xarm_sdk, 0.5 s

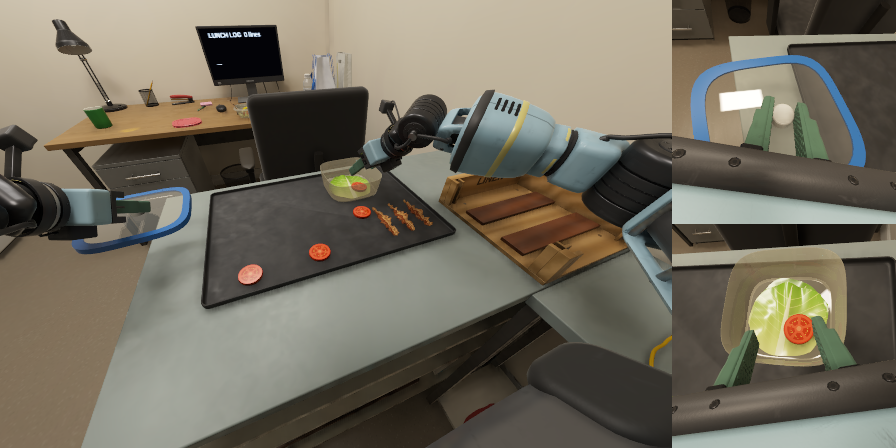R 726 -302 96, 67 17 -72, 23 -97 -1, 58. L 680 191 131, 74 -31 -59, -38 -92 0, 22. Base. Head -22 41. Camera 240 -31 375, 70 -28 -66, -37 -93 0
right.set_servo_cartesian([725.9, -302.2, 95.9, -178.8, -44.0, 12.7])
right.set_gripper_position(449)
left.set_servo_cartesian([680.4, 190.7, 131.1, 179.6, -53.7, -22.2])
left.set_gripper_position(171)
base.move(0.0, 0.0, 0.0)
head.move(-21.6, 41.1)

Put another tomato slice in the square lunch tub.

right.set_servo_cartesian([640.5, -283.2, 83.7, -179.2, -48.6, 31.7])
left.set_servo_cartesian([680.4, 190.5, 131.0, 179.6, -53.7, -22.2])
left.set_gripper_position(107)
base.move(0.0, 0.2, 0.0)
